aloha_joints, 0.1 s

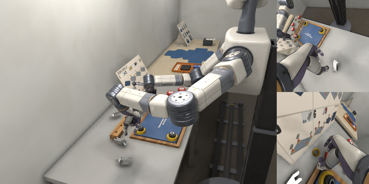R joints 36 5 -34 64 -13 -101 99, 610 -195 39, 0 1 -100, 24 -97 -1, 27, tips 16 18 107, 16 76 108, 6 44 75, -10 40 66, -22 39 60. L joints 66 64 -74 87 103 -85 -96, 492 379 184, 11 22 -97, 41 88 25, 28, tips 15 -17 124, 15 -76 125, 6 -44 74, -10 -40 66, -21 -39 59. Torso joints 800. Base. Camera 88 1218 847, 35 -83 -44, -93 -37 -4
[1.151, 1.115, -1.291, 1.515, 1.792, -1.485, -1.667, 0.29, 0.015, -0.017, 0.124, 0.015, -0.076, 0.125, 0.006, -0.044, 0.074, -0.010, -0.040, 0.066, -0.021, -0.039, 0.059, 0.630, 0.082, -0.596, 1.121, -0.234, -1.761, 1.734, 0.28, 0.016, 0.018, 0.107, 0.016, 0.076, 0.108, 0.006, 0.044, 0.075, -0.010, 0.040, 0.066, -0.022, 0.039, 0.060, 0.800, 0.000, 0.000, 0.000]

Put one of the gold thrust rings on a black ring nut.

[1.151, 1.116, -1.291, 1.515, 1.792, -1.485, -1.667, 0.29, 0.015, -0.017, 0.124, 0.015, -0.076, 0.125, 0.006, -0.044, 0.074, -0.010, -0.040, 0.066, -0.021, -0.039, 0.059, 0.637, 0.073, -0.596, 1.089, -0.236, -1.741, 1.741, 0.28, 0.016, 0.017, 0.107, 0.016, 0.076, 0.108, 0.006, 0.044, 0.075, -0.010, 0.040, 0.066, -0.021, 0.039, 0.060, 0.800, 0.000, 0.000, 0.000]
